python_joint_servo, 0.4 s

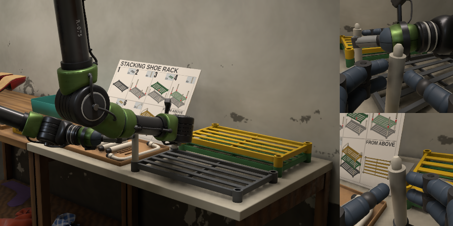R joints 6 -1 77 84 -74 -6, 594 -91 116, 86 47 -19, 48 -87 2, 19, tips 0 -17 143, 12 20 146, -12 19 146. L joints -37 -20 88 116 -40 -32, 403 -82 117, 85 -52 -4, -52 -85 1, 18, tips 0 17 143, 12 -18 146, -12 -18 146. Torso joints 672. Base. Camera -673 -1201 541, 73 65 -22, 67 -75 1
right.servo_j([0.105, -0.014, 1.348, 1.467, -1.286, -0.096])
right.gripper.move(0.019)
right.move_thumb(0.000, -0.017, 0.143)
right.move_index(0.012, 0.020, 0.146)
right.move_middle(-0.012, 0.019, 0.146)
left.servo_j([-0.641, -0.351, 1.538, 2.030, -0.690, -0.556])
left.gripper.move(0.018)
left.move_thumb(0.000, 0.017, 0.143)
left.move_index(0.012, -0.018, 0.146)
left.move_middle(-0.012, -0.018, 0.146)
torso.move(0.672)
base.move(0.000, 0.000, 0.000)

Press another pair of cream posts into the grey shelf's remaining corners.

right.servo_j([0.097, -0.105, 1.542, 1.344, -1.248, 0.181])
right.gripper.move(0.023)
right.move_thumb(0.000, -0.021, 0.145)
right.move_index(0.012, 0.021, 0.146)
right.move_middle(-0.012, 0.020, 0.146)
left.servo_j([-0.466, -0.465, 1.711, 1.750, -0.737, -0.176])
left.gripper.move(0.023)
left.move_thumb(0.000, 0.020, 0.145)
left.move_index(0.012, -0.020, 0.147)
left.move_middle(-0.012, -0.019, 0.146)
